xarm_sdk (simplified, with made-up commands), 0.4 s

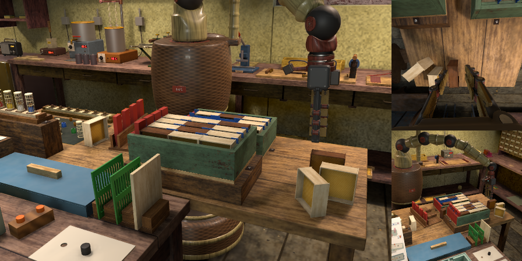R 669 546 875, 6 5 -100, -99 14 -5, 46. Base. Camera 1604 481 1211, -90 -26 -35, -27 96 -2
arm.set_servo_cartesian([669.4, 546.4, 874.6, -177.1, 3.1, -98.1])
arm.set_gripper_position(299)
base.move(0.0, 0.0, 0.0)

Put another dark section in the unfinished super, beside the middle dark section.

arm.set_servo_cartesian([690.6, 571.6, 861.7, -176.2, 4.0, -97.5])
